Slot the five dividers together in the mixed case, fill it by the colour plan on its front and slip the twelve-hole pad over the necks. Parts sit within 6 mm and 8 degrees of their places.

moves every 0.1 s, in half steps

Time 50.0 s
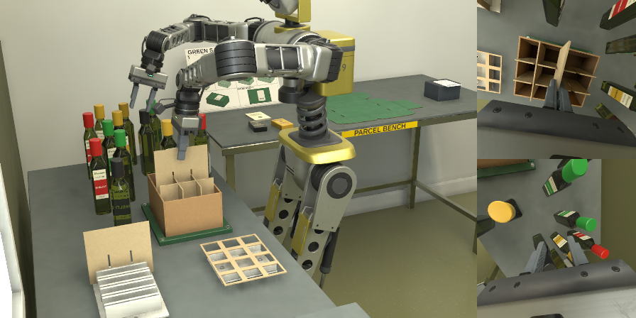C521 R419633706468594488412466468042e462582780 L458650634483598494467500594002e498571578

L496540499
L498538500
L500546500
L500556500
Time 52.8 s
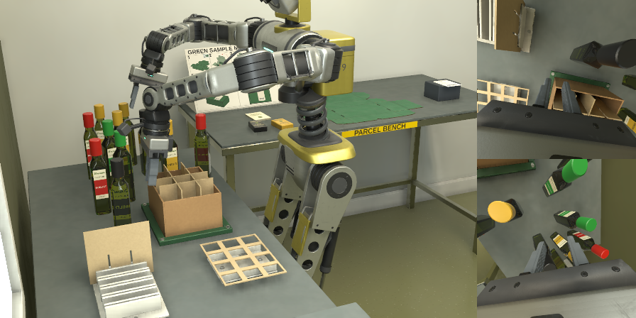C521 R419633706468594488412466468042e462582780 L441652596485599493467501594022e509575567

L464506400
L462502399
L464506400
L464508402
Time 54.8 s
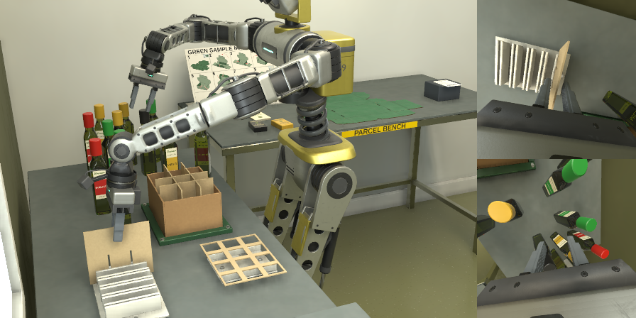C521 R419633705468594488412466468042e462582780 L427668557484598492467503594022e503591572

hold
hold
hold
L500500500500500500478
hold
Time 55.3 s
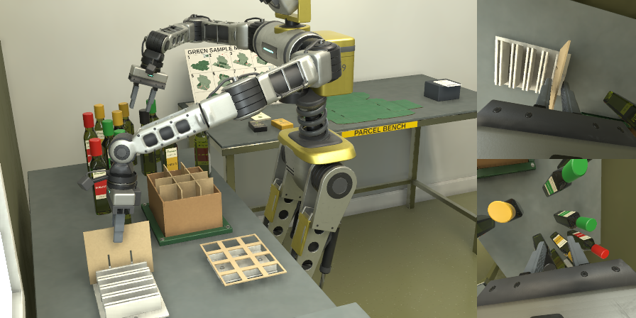C521 R419633706468594488412466468042e462582780 L427669557485598491466503594005e503591573

hold
hold
L500492500
L500480500
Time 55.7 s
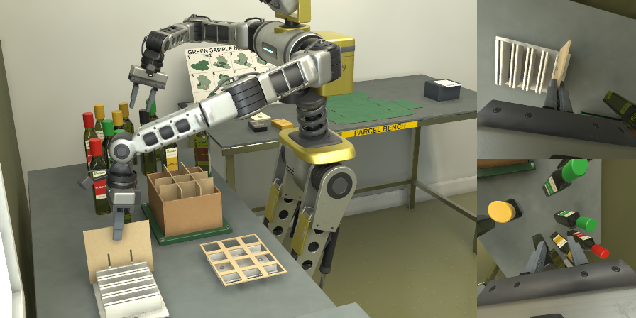C521 R419633705468594488412466468042e462582780 L427668557485598491466503594002e503591572

L500462500
L500448500
L502440512
L511442532
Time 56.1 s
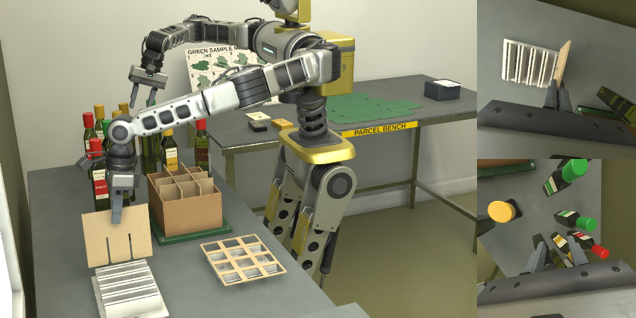C521 R419633706468594488412466468042e462582780 L427657558484598491466503594002e505585570

L523444552
L530440571e529448480
L532438582
L534440586
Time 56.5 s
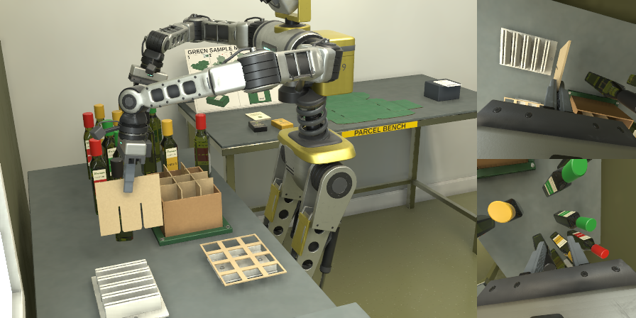C521 R419633706468594488412466468042e462582780 L434644574484598491466503594002e511575566

L535442588
L537444588502500500500
L539446589
L541450591502500500500
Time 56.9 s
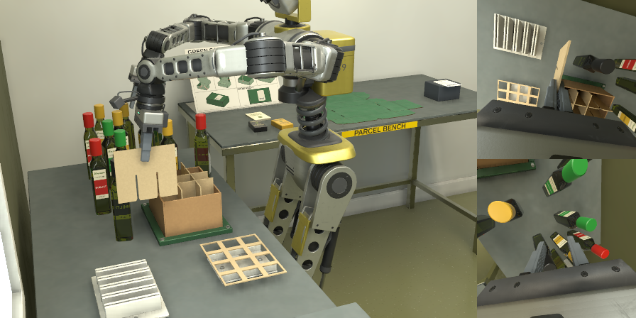C521 R419633706468594488412466468042e462582780 L442632593483598491466503594002e515567565

L539458595
L536470598502500502500e487468520
L531484604
L525496607502500502500
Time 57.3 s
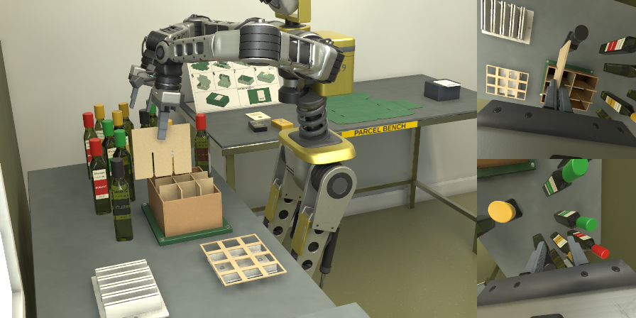C521 R420633706468594488412466468042e462582780 L449626611482598492466502594002e512561569

L518504610500500502500
L514510609499500504500
L513516605501500504500
L510520597
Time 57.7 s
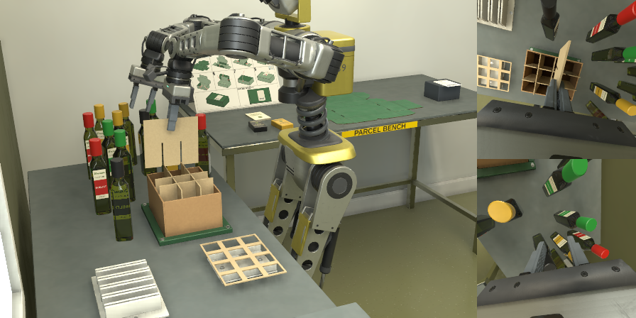C521 R419633706468594488412466468042e462582780 L453629637479597492466501594002e501559580

L507522576502500502500e460498553
L505520549
L502514525
hold
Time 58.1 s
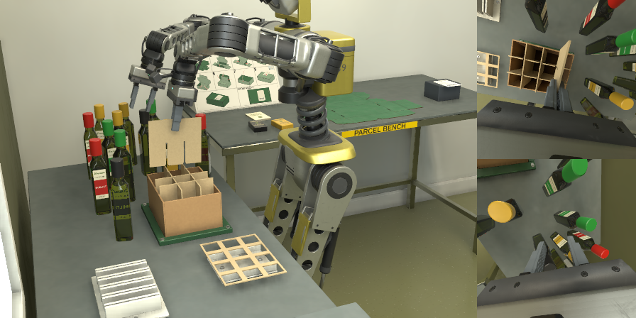C521 R419633705468594488412466468042e462582780 L454632647479597492466500594002e495559588

hold
L500500500
hold
L500506500500502502500
L500518500
